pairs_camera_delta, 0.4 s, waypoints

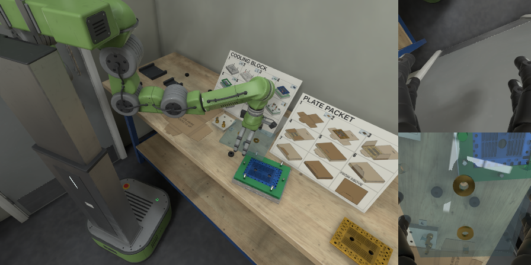R 208 27 971, -2 70 71, -53 60 -60, 126, tips 19 -85 139, 18 86 139, -18 86 139, -18 -86 139. L -849 -130 1307, 0 70 71, -93 25 -25, 126, tips 18 74 147, 18 -74 147, -18 -74 147, -18 74 147. Base. Camera 832, 0 -70 -71

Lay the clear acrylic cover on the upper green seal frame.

R: position x=+42 y=+66 z=-48 rotation rx=-0.4 ry=-0.6 rz=-1.7 thumb thumb_x=+0 thumb_y=+22 thumb_z=+8 index index_x=+0 index_y=-35 index_z=+11 middle middle_x=+0 middle_y=-36 middle_z=+11 ring ring_x=+0 ring_y=+34 ring_z=+11 | L: position x=+0 y=+0 z=+0 rotation rx=+0.0 ry=+0.0 rz=+0.0 | base forward=+0 left=+0 turn_left=+0.0
